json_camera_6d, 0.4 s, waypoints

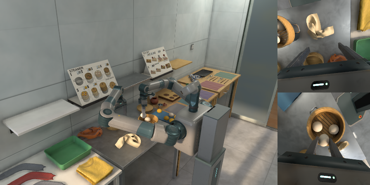R 40 200 1913, -1 91 41, 9 41 -91, 45. L -163 219 1783, -1 92 40, -67 29 -68, 128. Base. Camera 1126, 1 -92 -40
{"right": {"position": [0.040, 0.200, 1.913], "rotation": [0.996, -0.029, 0.087, 0.092, 0.409, -0.908], "gripper": 0.045}, "left": {"position": [-0.163, 0.219, 1.783], "rotation": [0.744, 0.276, -0.608, -0.668, 0.292, -0.685], "gripper": 0.128}, "base": [0.000, 0.000, 0.000]}

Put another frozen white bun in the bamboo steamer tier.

{"right": {"position": [0.038, 0.210, 1.913], "rotation": [0.996, -0.025, 0.090, 0.092, 0.406, -0.909], "gripper": 0.044}, "left": {"position": [-0.162, 0.219, 1.783], "rotation": [0.744, 0.276, -0.608, -0.668, 0.291, -0.685], "gripper": 0.128}, "base": [0.000, 0.000, 0.000]}
